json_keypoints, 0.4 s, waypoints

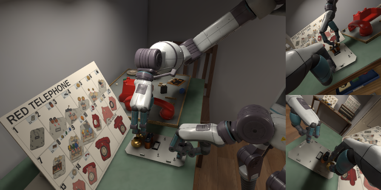R 710 -67 60, 3 2 -100, 62 78 4, 19, tips 21 38 153, 34 77 154, 9 78 154. L 625 79 24, 21 -18 -96, -75 60 -27, 0, tips 30 -54 100, 25 -63 155, 8 -54 93. Base. Camera 924 522 503, -31 -84 -44, -94 34 1
{"right": {"points": [706.0, -69.7, 180.1, 697.9, -82.5, 59.5, 722.2, -51.9, 61.0], "thumb": [21.1, 38.2, 153.0], "index": [33.6, 77.4, 154.3], "middle": [8.9, 77.9, 154.1]}, "left": {"points": [600.2, 99.6, 139.1, 617.3, 84.5, 20.8, 632.3, 72.5, 26.2], "thumb": [29.6, -54.3, 99.9], "index": [25.2, -63.2, 154.5], "middle": [8.4, -54.0, 93.3]}, "base": [0.0, 0.0, 0.000]}

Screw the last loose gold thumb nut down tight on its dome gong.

{"right": {"points": [714.2, -75.1, 180.4, 713.4, -88.8, 59.6, 712.9, -49.8, 61.5], "thumb": [20.6, 38.5, 153.0], "index": [33.5, 76.6, 154.5], "middle": [8.9, 77.7, 154.0]}, "left": {"points": [600.8, 99.7, 132.4, 616.9, 85.6, 13.9, 632.0, 73.6, 19.1], "thumb": [29.6, -55.1, 100.1], "index": [24.2, -65.1, 154.5], "middle": [8.3, -54.0, 93.2]}, "base": [0.0, 0.2, 0.000]}
